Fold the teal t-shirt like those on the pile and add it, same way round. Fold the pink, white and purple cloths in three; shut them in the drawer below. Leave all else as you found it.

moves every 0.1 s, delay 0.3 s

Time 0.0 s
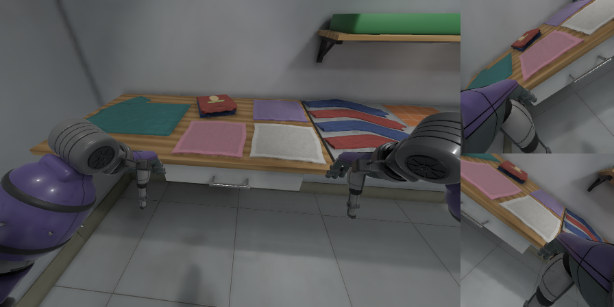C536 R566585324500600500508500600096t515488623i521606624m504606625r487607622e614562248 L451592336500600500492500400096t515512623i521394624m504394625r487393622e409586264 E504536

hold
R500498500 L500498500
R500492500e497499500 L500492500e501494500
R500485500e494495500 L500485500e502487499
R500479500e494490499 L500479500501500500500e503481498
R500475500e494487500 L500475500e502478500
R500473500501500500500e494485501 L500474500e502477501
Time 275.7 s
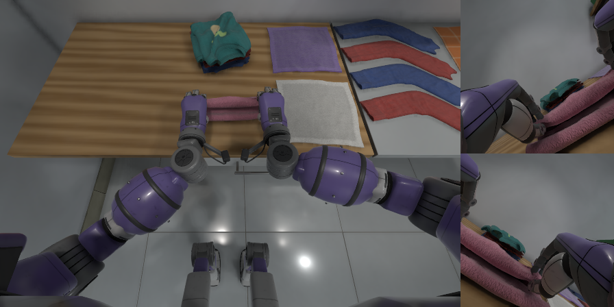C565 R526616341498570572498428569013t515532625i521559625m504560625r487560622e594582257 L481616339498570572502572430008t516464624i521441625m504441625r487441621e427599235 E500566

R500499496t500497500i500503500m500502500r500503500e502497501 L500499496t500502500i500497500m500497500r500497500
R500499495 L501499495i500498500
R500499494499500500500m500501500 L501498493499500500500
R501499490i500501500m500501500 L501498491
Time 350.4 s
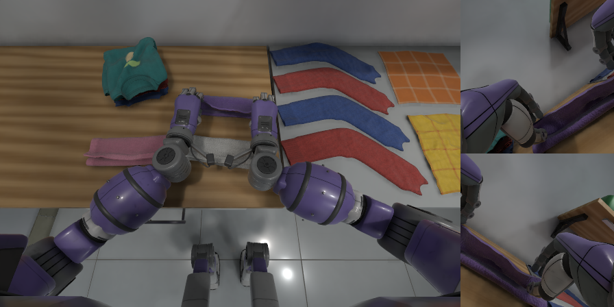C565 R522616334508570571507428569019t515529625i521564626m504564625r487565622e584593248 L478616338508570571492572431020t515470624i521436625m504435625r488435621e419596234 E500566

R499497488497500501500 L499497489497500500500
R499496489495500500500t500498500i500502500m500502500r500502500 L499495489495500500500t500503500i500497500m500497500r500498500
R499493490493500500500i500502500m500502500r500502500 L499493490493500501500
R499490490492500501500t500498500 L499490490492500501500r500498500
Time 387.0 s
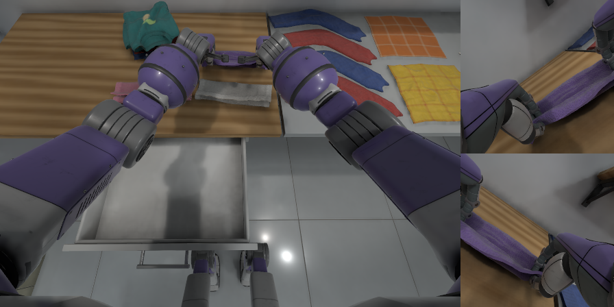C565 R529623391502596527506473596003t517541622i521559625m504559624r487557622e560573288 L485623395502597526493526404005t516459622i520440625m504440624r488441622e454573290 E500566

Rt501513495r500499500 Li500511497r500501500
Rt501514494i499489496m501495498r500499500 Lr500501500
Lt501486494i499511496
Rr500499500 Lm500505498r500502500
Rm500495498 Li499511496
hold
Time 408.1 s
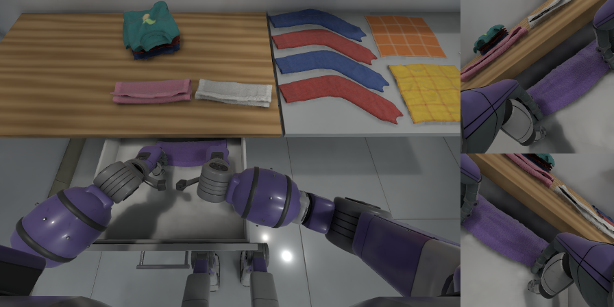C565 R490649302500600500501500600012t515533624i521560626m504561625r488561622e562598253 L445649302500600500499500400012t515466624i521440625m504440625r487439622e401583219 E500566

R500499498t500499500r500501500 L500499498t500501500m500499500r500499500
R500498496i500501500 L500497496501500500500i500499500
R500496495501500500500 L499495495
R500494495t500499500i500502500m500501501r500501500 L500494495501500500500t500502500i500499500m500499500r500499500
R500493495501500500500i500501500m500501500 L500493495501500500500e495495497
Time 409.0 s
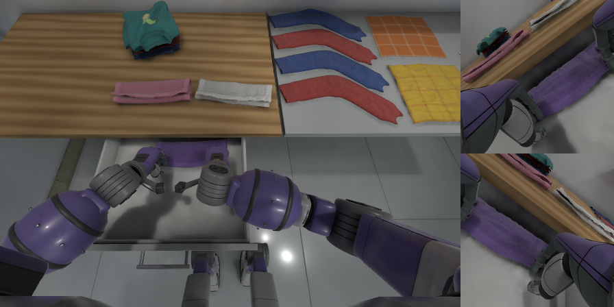C565 R490646300500600501501499600015t515532624i521562626m504561625r488562622e562599252 L445646300500600502499502400015t515468624i521439625m504438625r487438622e399582217 E500566

R503480501502501500500t500498500i500502500m500502500r500502500 L502481501502500500500t500503500i500498500m500497500r500498500e496496501
R505475504502501500500t500498500m500502500r500502500 L505475504502501500500r500498500
R507471505502501500500t500498500i500502500m500502500r500502500e505496509 L508471505502501500500t500503500i500497500m500497500r500497500
R510467507503501500500t500498500i500502500m500502500r500502500e506494511 L510467509502501500500
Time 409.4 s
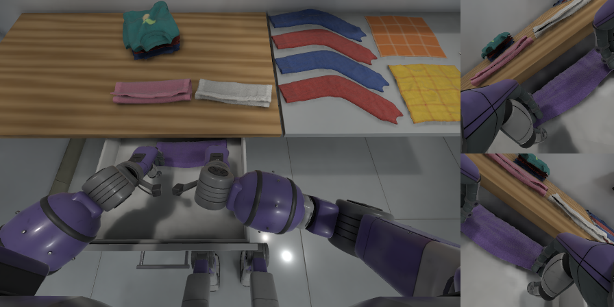C565 R490641299500600504501496600019t515530624i521564626m504564625r488564622e563598252 L446641299500600504499504400019t515470624i521436625m504436625r487436622e397579216 E500566

R512467508t500498500m500502500e507494511 L512467510502501500500t500503500i500497500m500498500r500497500
R513468510502501500500t500497500i500502500m500502500r500502500e507494511 L513468511502501500500
R514472511502501499500m500502500 L514472512502501500500t500502500i500497500m500498500r500498500
R514478512503501499500t500498500i500503500m500502500r500503500 L515478514503501500500i500498500
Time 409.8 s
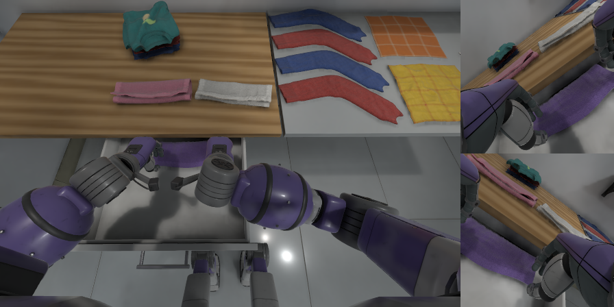C565 R493629301500600507502493600023t515528624i521566626m504566625r488567622e565597255 L448629301500600507498507400025t515473624i521434625m504433625r487433622e396578219 E500566

R515483514503501500500t500498500m500502500 L515482517503502500500t501503500i500498500m500497500r500498500
R516486518503502500500t500498500i500503500m500502500r500503500 L516486520503502500500
R517487522503502500500m500502500 L517487525503502500500t500503500i500498500m500497500r500497500
R517489526503502500500t501497500i500502500m500502500r500502500 L518489529503502500500r500498500
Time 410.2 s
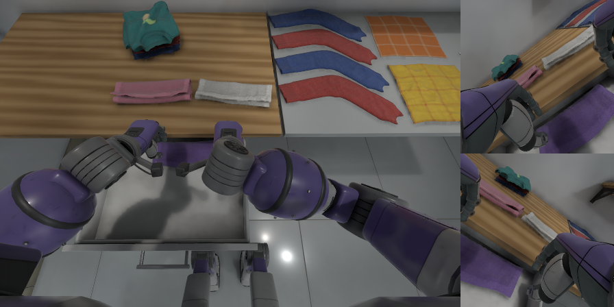C565 R498617305501599511503489599029t515525624i521568626m504569625r487569622e568594259 L454617307500599511497511401030t514475624i521430625m504431625r487430622e398582226 E500566

R518490528503502500500m500502500e513490510 L518490531503502500500t500502500i500497500m500498500r500497500
R519492529503502499500t500497500i500502500m500503500r500502500e513489511 L518492532503502499500
R519494530503502499500t500498500m500502500e512490509 L518494532503502499500t500503500i500497500m500498500r500498500
R517495529502502500500t500498500i500503500m500502500r500503500e510491507 L518495532
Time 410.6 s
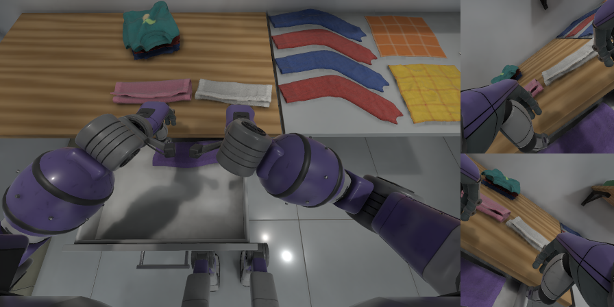C565 R505612314501599515506485599033t515523624i521571626m504571625r487572622e573592262 L461612317501599515494515401035t515478624i521428625m504428625r487427622e405587236 E500566

R516496528502502500500t500498500m500502500e509491506 L517496530502501500500t500503500i500498500m500497500r500498500
R515498526502501500500t500497500i500502500m500502500r500502500e509492505 L515497528503501500500
R513499522502501500500m500502500 L513499524
R508499513 L508499515501501500500
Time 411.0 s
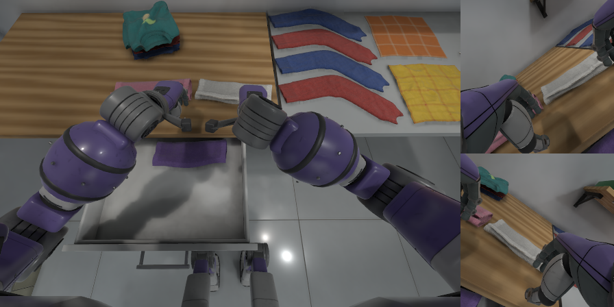C565 R513609327502598518509482598039t515520624i521574626m504574625r487574622e578587265 L469609330502598518491518402041t515481624i521425625m504426625r487425622e414590249 E500566

hold
R500500500 L500500500
hold
R500500501
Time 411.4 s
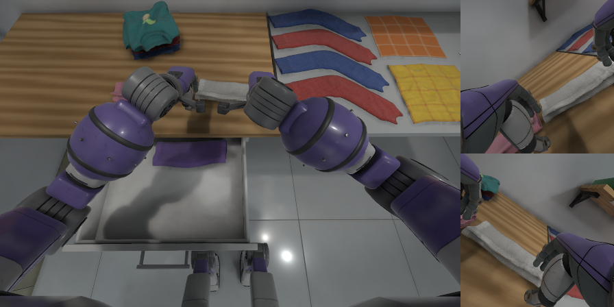C565 R519608336502598520510480597044t515517624i521576626m504576625r487576622e580585267 L475608340502598520490520403044t515483624i521424625m504423625r487423622e420591256 E500566

R502502504 L502502505
R505503508 L505503511
R507504512499501500500 L507504515500501500500
R507504514 L508504516
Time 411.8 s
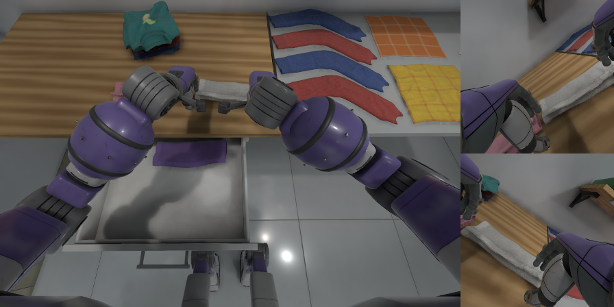C565 R519608336502598521510479597044t515517624i521576626m504577625r487576622e580585267 L475608340502598520490520403044t515483624i521424625m504423625r487423622e420591257 E500566

R507505515500501500500 L507505517499501500500
R508506515500501500500 L508506518499501500500
R508507514499502500500 L508507518499502500500
R508507514 L508507517
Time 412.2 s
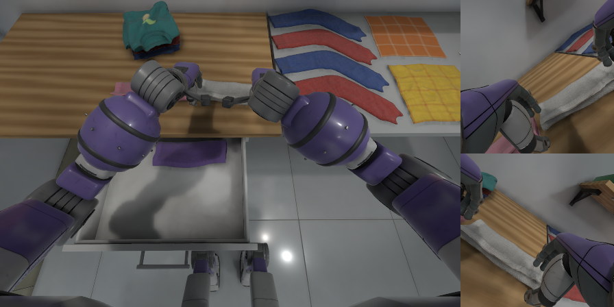C565 R521610340502598520511480597044t515517624i521576626m504577625r487576622e581584268 L477610346502598520489520403044t515483624i521424625m504423625r487423622e424591260 E500566

R506507512499502501500 L506507514500501500500
R505508509 L505508511500501500500
R503509506499501500500 L503509507499502500500
R502509503 L501508504
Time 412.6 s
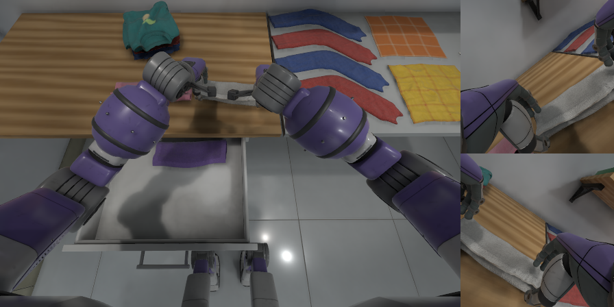C565 R524612346503598519513481597044t515517624i521576626m504577625r487576622e580583269 L481612353502598518487518403044t515483624i521424625m504423625r487423622e428590265 E500566

R500509501500501500500 L501508502
R500510500e500500500 L501509501
R500509500 L500509500
R500508501 L500509500
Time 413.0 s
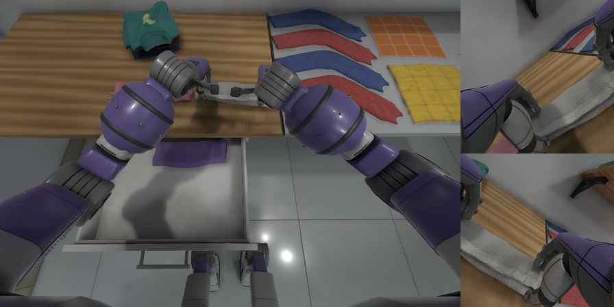C565 R526616349503598517515482597044t515517624i521576626m504577625r487576622e580583269 L482616356502598517485517403044t515483624i521424625m504423625r487423622e430589267 E500566

R500509500 L500509500
R500508499 L500508500
R500507499 L500507499
R500505500 L500506499
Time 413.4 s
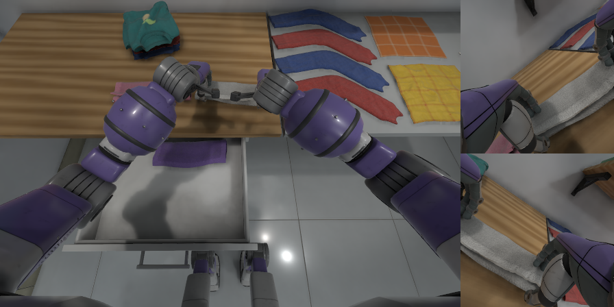C565 R526620349503598517516482597044t515517624i521576626m504577625r487576622e580584269 L482619357502598517485518403044t515483624i521424625m504423625r487423622e431590266 E500566

R500504500
L500502500
Lm500501500
Ri500501499
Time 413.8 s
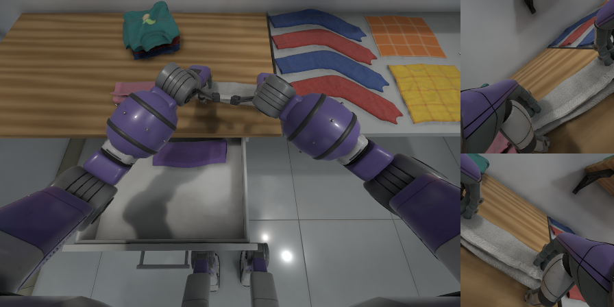C565 R526622349503598517516482597044t515517624i521576626m504577625r487576622e579585268 L482622357502598517485518403044t515483624i521424625m504423625r487423622e431591266 E500566

Rt500502500i500499499m500498500r500499500 Lt500498501i500502500m500503500r500502500
R500501501t500505500i500496500m500499500r500494500 L500502501t501495500m500501500r500505500
R500502502501500500500t501510499i500493500m500497500 L500502502501500500500t501489499i500506500m500502500
R500502503502500500500t501516497i499490499m500496499 Lt501482497i500509499m500505499r500504500
Rt502520494i499487497m500493498r500496500 L500501502502500500500t501480495i499512498m500507499r500503500
R500501501501500499500t501516496i500489498m500493499r500496500 L500501502t501484496i499511498m500507499r500505500
R500501501501500499500r500496500 L500501502501500499500i500508498m500506499r500506500e497499501
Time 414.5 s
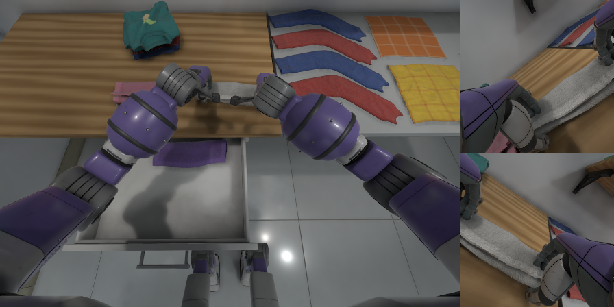C565 R526623350503598518516482597037t515522624i521573625m504575625r487572622e579585268 L482623357503598518485518403037t515478624i521426625m504425625r487427622e431591266 E500566

R500501502502500500500t500503500i500495499m500496500r500496500 L500501502502500499500t500499500i500504499r500505500
R501501502t499500501i500496499m500497500r500495500 L500501502t500502501i500503500m500503500r500504500
R501501502501500500500t499497502i500498500 L500501502501500500500t499503502i500501501r500503500
R501501502501500500500t499499501i500497500m500498500r500497500 L500501502501500500500t500501501i500502500
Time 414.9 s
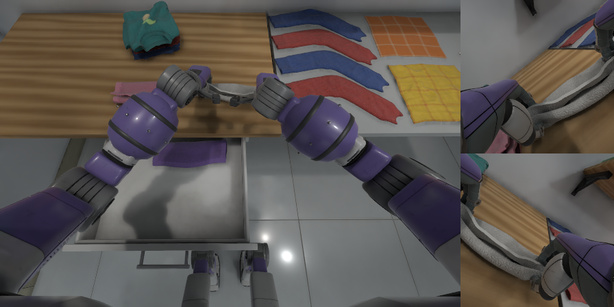C565 R526623350504598520515480597009t517541620i521562624m504568624r487567622e579585268 L482623358503598520485520403009t517459620i520437624m504433624r487433622e431591266 E500566

R500501502502500500500m500498500r500497500 L500501502502500500500t500496499i500504499m500503500r500503500
R501501502t500503499i500497499m500498500 L500501502t500494498i500504499m500503500
R501501502502500499500t500507498i500495499m500497500 L500501502501500500500t501491497i500506498m500504499r500502500
R501501502t500509497i500494498m500497499 L500501502501500500500t501490497i500507498r500502500
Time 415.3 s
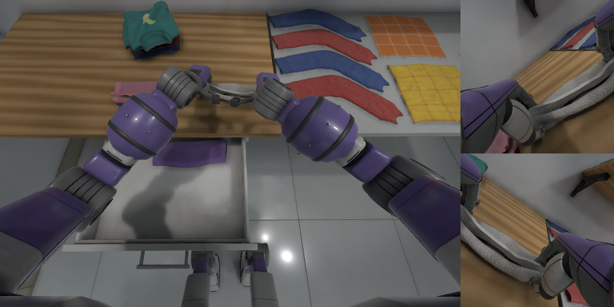C565 R526623351503597522515478596010t516538622i521561624m504565624r487562622e579585268 L482623358503597522485523404010t516462622i521439624m504435624r487437622e431591265 E500566

R500501502501500500500t501511496i499492498m500496499r500499500 L501501502502500499500t501489496i500507498m500504499
R500501502501500500500t501512496i499491497r500498500 L501501502i500508498r500501500
R501501503502500500500 L500501502502500500500t501489496r500501500
Ri500491497m501497499 L500501502i499509498m500504500
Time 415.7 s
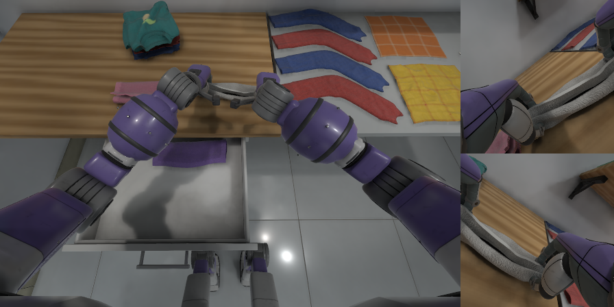C565 R526623352504597525515475596007t516539622i521560624m504562624r487560622e579585267 L483623359503597524485525404006t516460621i521440624m504438624r487440622e431591265 E500566

R501501502501500500500t501512495i500490497m501496499r500499500 L500501502501500500500t501488495i499509497m500504499r500501500
Lt501487495m500504499r500501500
L500501501i500510497m500504499r500502500
Rt501513495m500496499r500499500 Lr500501500
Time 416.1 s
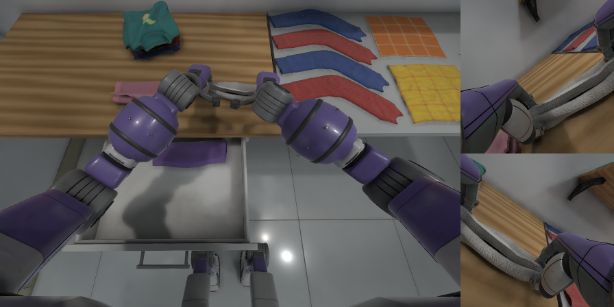C565 R526623353504596527515473595005t516540622i521559624m504561624r487558622e579586267 L483623360504596527485527405005t517460622i521440624m504439624r487442622e431591264 E500566

Lm501504499
Ri499489497 Lt501486495m501505499r500501500
Rm500496499
Rt501514495r500499500
Rm500496499 Lt501485494i499511496m500505498r500501500
Ri500489496
Rt501515494m500495498r500498500
Ri499488496
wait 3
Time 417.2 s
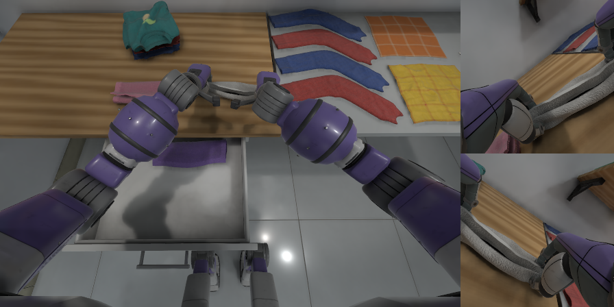C565 R527623353504596527515472595004t517540622i521559625m504559624r487555622e579586267 L483623360504596527485528405004t516460622i520441625m504441625r487444622e431591265 E500566

R500498500t501516494 L500498500
R500494499 L500494499
R500491499501500500500 L500491498
R500488498m500495499 L500489498501500500500
R499487497 L500487498
R499486497501500499500i500487495r500499499 L499486498501500500500
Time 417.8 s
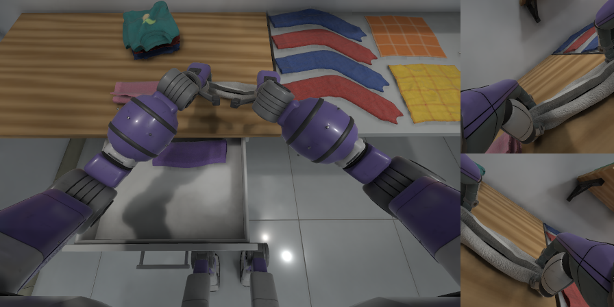C565 R527621353504596527515473595004t516540623i520559625m504559624r487555622e579585267 L483621360504596527485527405004t516460622i520440625m504441624r487444622e431591264 E500566

R499486498t501517493m501495498 L499485498
R500485498r500499500e504495504 L499485498501500499500
R500486497 L500486497
R500486497501500500500 L500486497501500500500
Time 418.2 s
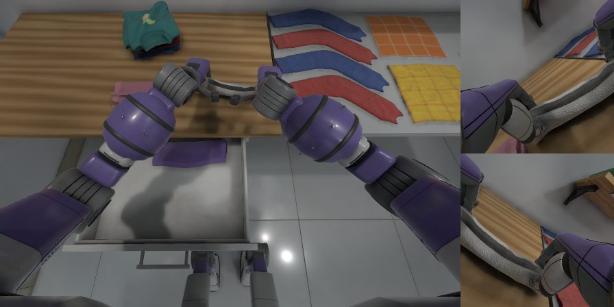C565 R526616352505596529515471594004t516540623i521559625m504558625r487554621e580585267 L483616359504596528485529405004t516460622i520440625m504441624r487444622e430591265 E500566

R500487498 L500487498
R500487498501500500500 L499487498501500500500
R500490498 L499490498
R499492499 L500492499
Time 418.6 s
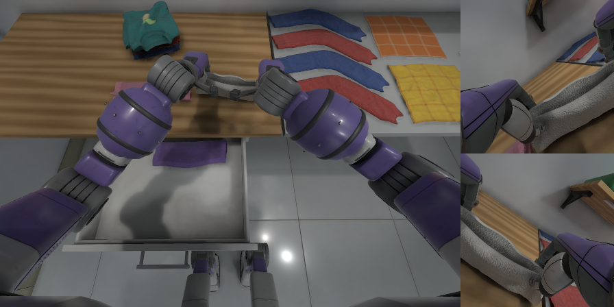C565 R526610350505595530515470594004t517540623i521559625m504558625r487553622e581583269 L482610358505595530485530406004t516460622i520440625m504441624r487444622e429590265 E500566

hold
R500498500
L500500499
hold
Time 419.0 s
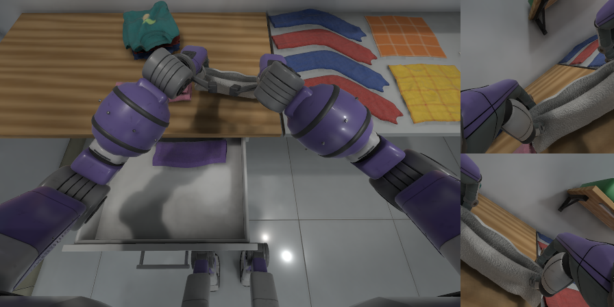C565 R526606350505595530515469594004t517540623i521559625m504558625r487553622e581583269 L482605357505595530485531406004t516460622i520440625m504441624r487444622e428589266 E500566

hold
hold
hold
hold
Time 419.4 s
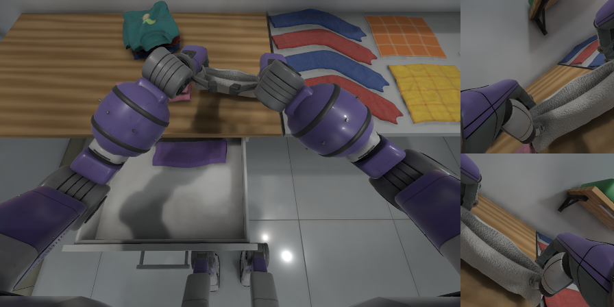C565 R526605350505595530515469594004t517540623i521559625m504558625r487553622e581583270 L482605357505595530485531406004t516460622i520440625m504441624r487444622e428589266 E500566

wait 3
R497500497 L498500496
R495500493500499500500 L495500492500499500500
R493500490 L493500489
R493500490499499500500 L492500489499499500500
R492500490 L492500488e489499493
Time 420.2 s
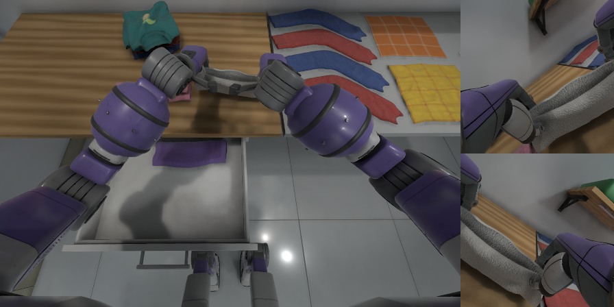C565 R526605350505595530515469594004t517540623i521559625m504558625r487553622e581583269 L482605357505595530485531406004t516460622i520440625m504441624r487444622e428590265 E500566

R492500489499499500500 L491500488499499500500
R491500488499499500500 L491500487498499500500
R491500488498499500500e498501500 L491500486498499500500
R490500488498498500500e498501500 L490500485499498500500
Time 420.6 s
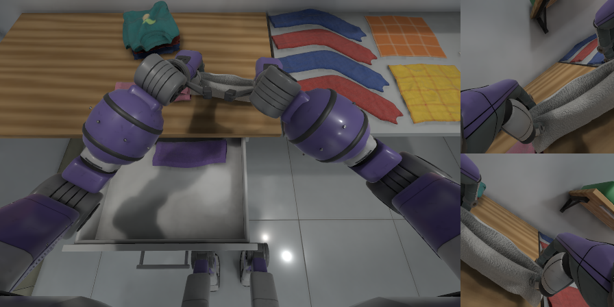C565 R523605345504595529514470594004t517540623i521559625m504558625r487553622e580584268 L479605352504595530486530406004t516460622i520440625m504441624r487444622e424590262 E500566

R490500487e497502499 L490500484499498500500
R490500486499499500500 L490500484498499501500
R490500485498499500500 L489500483498499501500
R489500486498498500500 L489500483499499500500
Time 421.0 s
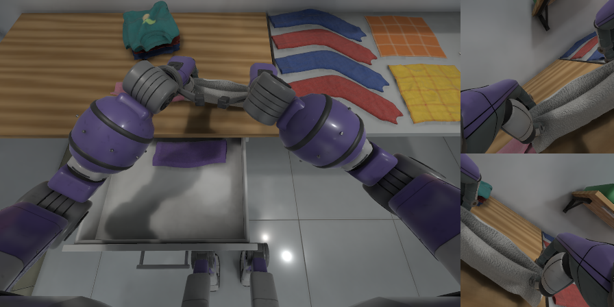C565 R519605340504596528512472595004t517540623i521559625m504558625r487553622e579585268 L475606346504596528488528405004t516460622i520440625m504441624r487444622e420590258 E500566

R489500485 L489500482498498500500
R489500485499499501500 L489500482
R489500484498499501500 L489500482498498500500r500501500
R489500484498498500500 L488501482
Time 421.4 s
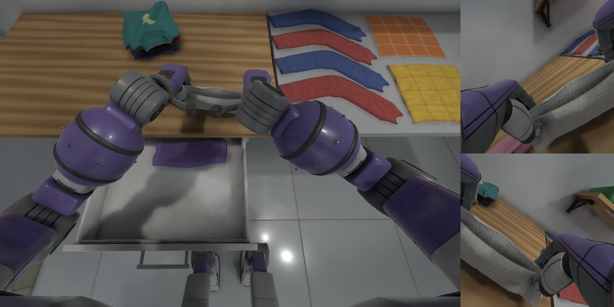C565 R515605334503597526510474596004t517540623i521559625m504558625r487553622e577586267 L470605339503596526490526404004t516460622i520440625m504441624r487444622e416590252 E500566

R488500484498498500500 L488500482498498500500
R488500484498498500500e493503500 L488500482
R489500484498498500500e493502500 L489500481498499501500
R488500484e493503499 L488500481498498501500
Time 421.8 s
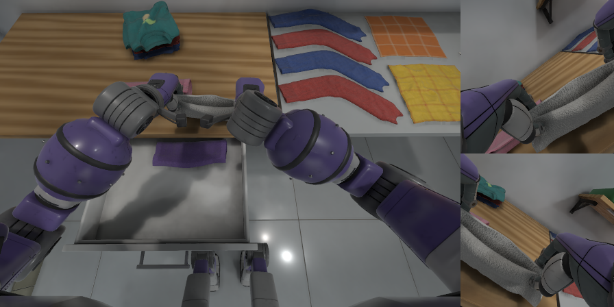C565 R510605328502597524508476597004t517540623i521559625m504558625r487553622e574589266 L466606331502597524492524403004t516460622i520440625m504441624r487445622e411589246 E500566

R488501483498499500500 L488500481
R488503483499498500500 L487503480499498500500
R486505482 L487505479e483489478
R486509481500499500500 L486509479e483487476
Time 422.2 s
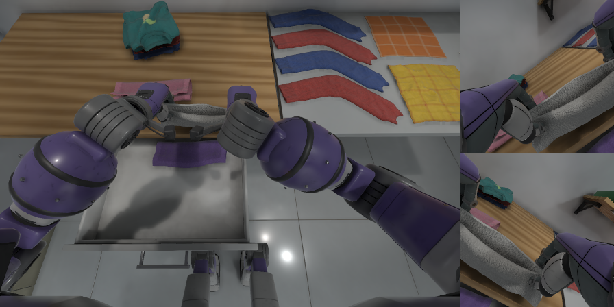C565 R505606321501598522506478597004t517540623i521559625m504558625r487553622e571590266 L461606324501598522494522403004t516460622i520441625m504441624r487445622e406587240 E500566

R486513480499499500500 L485513479500499500500e484486472
R486516481500498500500 L486517479500498500500e488487471
R487519483 L487519480
R489521484500499500500 L489520482499499500500
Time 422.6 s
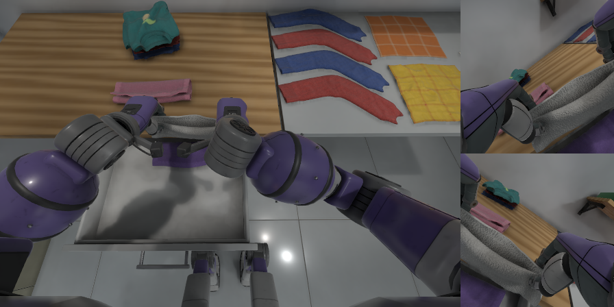C565 R499608314501598521504479598004t517540623i521559625m504558625r487553622e567592263 L455607315501598521496521402004t516460622i520441625m504441624r487445622e399583230 E500566

R491521485500499500500 L491521484500498500500
R495520488 L495521487
R498522491501499500500e505503492 L498522489501499500500
R499524493502499500500e507502492 L500524492502500500500
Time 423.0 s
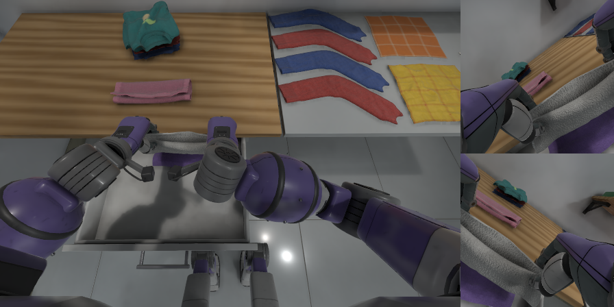C565 R494615306501598521502479598004t517540623i521559625m504558625r487553622e565595258 L449615307501598521498521402004t516460622i520441625m504441624r487445622e395578219 E500566

R500526494503500500500e506502491 L500526494503500500500
R501526494503500500500 L500526495503500500500
R501525494503500500500 L500525495503500500500
R500522494 L500522494503500500500
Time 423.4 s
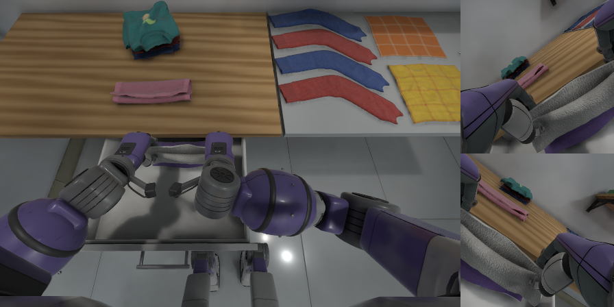C565 R492624302500597523501477597004t517540623i521559625m504558625r487553622e566597254 L448624302500597522499522403004t516460622i520441625m504441624r487445622e397578211 E500566

R500519494502500500500 L500519493
R500515493 L500516492501500500500
R500514491501500500500 L500513492501500500500
R500511490 L499511491501500500500
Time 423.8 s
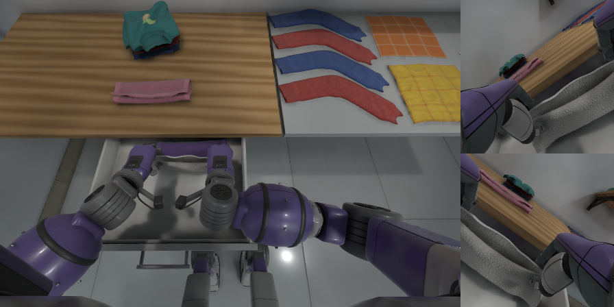C565 R492635300501596526501474596003t517540623i521559625m504558625r487553622e567598250 L448635300500596527499527404004t516460622i520441625m504441624r487445622e402581205 E500566

R500510490501500500500e501501496 L500510491501500500500e505500490
R500509491 L500510490e505499491
R500508493 L500508492501500500500e505500492
R500507494 L500507493
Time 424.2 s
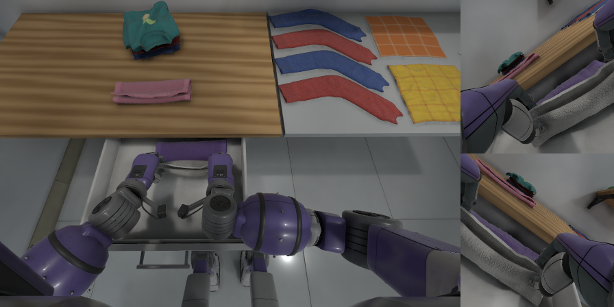C565 R492641296501596528501472596003t517540623i521559625m504558625r487553622e567599247 L448641297500596528499528404004t516460622i520440625m504441624r487445622e405581200 E500566

R500506495 L500506495
R500505496 L500505496499500500500
R500505496 L500505496
R500504496499500500500 L500504496
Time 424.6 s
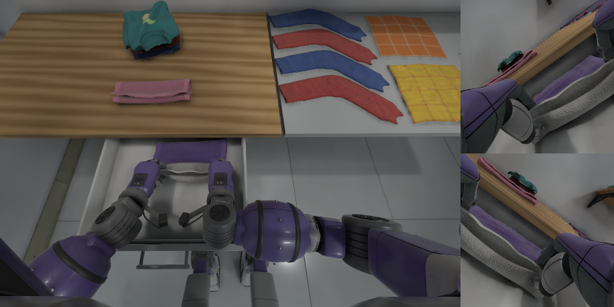C565 R492644293501596529501471596003t517540623i521559625m504558625r487553622e567600245 L448644293500596529499529404004t516460622i520440625m504441624r487445622e407581196 E500566

R500503497 L500503497
R500503497 L500502498499500500500
R500502498 L500502498
hold
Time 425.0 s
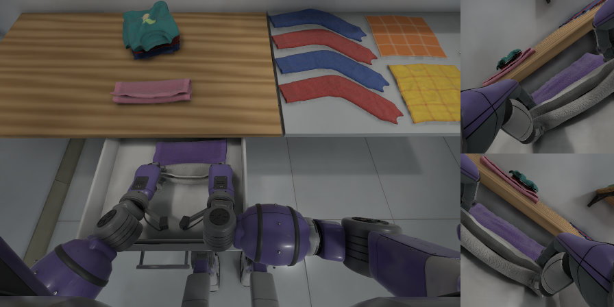C565 R492646291501596528501472596003t517540623i521559625m504558625r487553622e567600244 L448646291500596528499528404004t516460622i520440625m504441624r487445622e408581195 E500566

hold
hold
hold
hold
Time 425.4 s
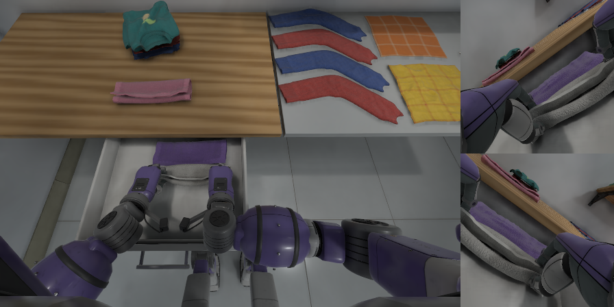C565 R492647290501596528501472596003t517540623i521559625m504558625r487553622e567600243 L448647291500596528499528404004t516460622i520441625m504441624r487445622e408581195 E500566

R500501499498500500500t500514494i499488496m500496498r500501500 L500501499499500500500t501487495r500499500
R500502499497500500500t499506498i500494498m500499499r500504500 L499502498497500500500t500496499i500505499m500501500r500496500
R500501498497500500500t498494501i500502499m500504500r500508500 L499501498497500500500t499507501i501498500m500497500r500492500
R500500498497500500500t498493502i500502500m500503501 L500500497497500500500t499509502i501497501m500497501
R500500497497500500500t498487502i500508500m500508501r500508500 L500500497497500500500t499513501i500493500m500493500r500492500
R500500497497500500500t499491501i500505501m500503501r500504500 L500500497497500500500t500508501i500496500m500497500r500497500
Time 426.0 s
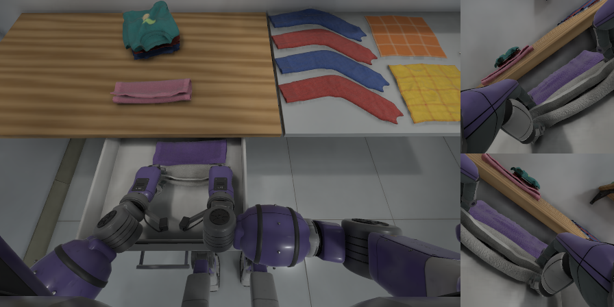C565 R492647290501597525501475597005t517539623i521559626m504559625r487556622e567600243 L448647290500597525499525403006t516461623i521440625m504440625r487443622e407581195 E500566

R500500497497500500500t500491500i500507500m500507500r500508500 L500499497497500500500t500507500i500494500m500494500r500494500
R500499497497500500500t500500499i500501500m500501500r500502500 L500499497497500500500t500502500i500498500m500498500r500497500
R500499497497500500500t500496500i500505500m500505500r500506500 L500500497497500500500t500505500i500495500m500494500r500494500
R500500497497500500500t500499500i500501500m500501500r500502500 L500500497497500500500t500502500i500498500m500497500r500497500
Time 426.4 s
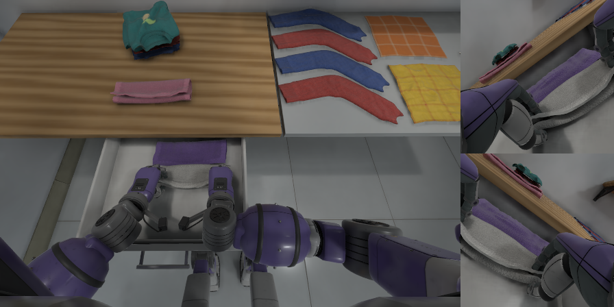C565 R492647289501598521501479598023t515527625i521566626m504565626r487564622e567600243 L448647289500598521499521402024t515473624i521434625m504435625r487435622e406580197 E500566

R500500497497500500500t500493500i500506500m500507500r500507500 L500500497497500500500t500506500i500494500m500494500r500494500
R500500497497500500500t500499500i500501500m500502500r500502500 L500500497496500500500t500502500i500497500m500498500r500498500
R500500497496500500500t500494500i500506500m500506500r500506500 L500500498497500500500t500506500i500494500m500494500r500494500
R500500497t500495500i500505500m500505500r500505500 L500500498497500500500
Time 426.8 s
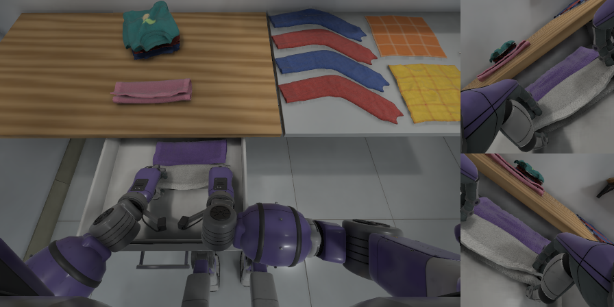C565 R492647287500599517501483599031t515524625i521570626m504569626r487570622e567600243 L448647287500599517499517401033t515477624i521430625m504429625r487429622e404579198 E500566

R500500498498500500500 L500500498
L500500499
hold
hold
